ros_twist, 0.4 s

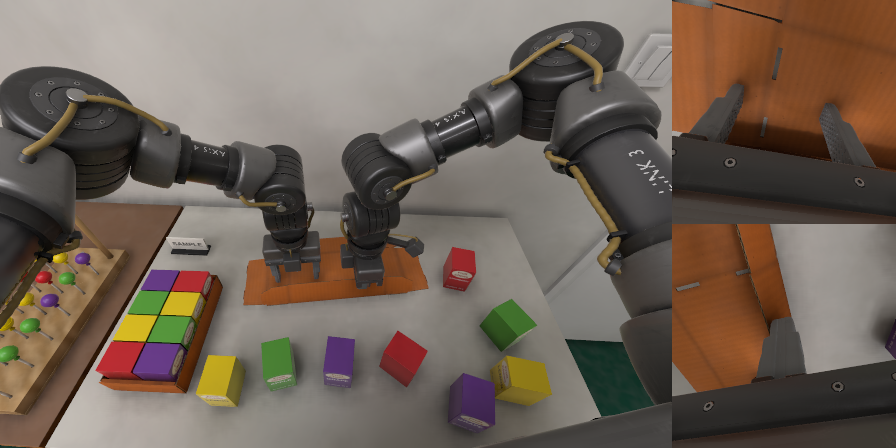R 442 -125 49, 0 0 -100, -100 9 0, 0. L 509 7 14, 1 0 -100, -8 -100 0, 75. Base. Head -10 47. Camera 125 -14 582, 67 -12 -73, -18 -98 0

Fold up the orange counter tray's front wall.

right_twist: {linear: {x: 0.022, y: -0.002, z: -0.006}, angular: {x: 0.00, y: 0.00, z: 0.00}}
right_gripper: {position: 0.000}
left_twist: {linear: {x: 0.000, y: 0.000, z: 0.000}, angular: {x: 0.00, y: 0.00, z: 0.00}}
left_gripper: {position: 0.075}
cmd_vel: {linear: {x: 0.000, y: 0.000}, angular: {z: 0.000}}
head: {pan: 0.00, tilt: 0.00}
